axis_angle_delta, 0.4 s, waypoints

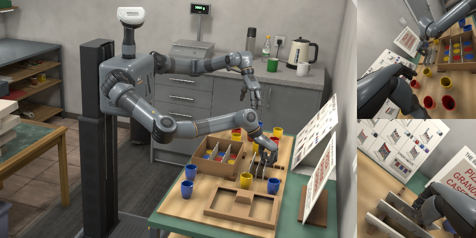R 737 -93 59, 0 0 -100, 100 -1 0, 0, tips 16 39 123, 24 52 125, 6 53 124, -13 41 62. L 596 206 212, -1 0 -100, -70 72 1, 96, tips 17 13 122, 29 -106 123, 6 -107 125, -13 -40 67. Base. Camera 824 -1721 878, -27 89 -37, 95 31 5

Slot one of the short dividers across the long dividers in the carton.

right position: -0.5 -0.1 5.4; rotation: -0.01 -0.12 0.99 2.3; thumb: 0.5 3.2 -1.8; index: -0.2 -2.2 -1.0; middle: 0.0 -1.5 -0.9; ring: 0.0 0.0 -0.3
left position: 0.0 0.0 0.0; thumb: 0.0 0.0 0.0; ring: 0.0 0.1 0.0
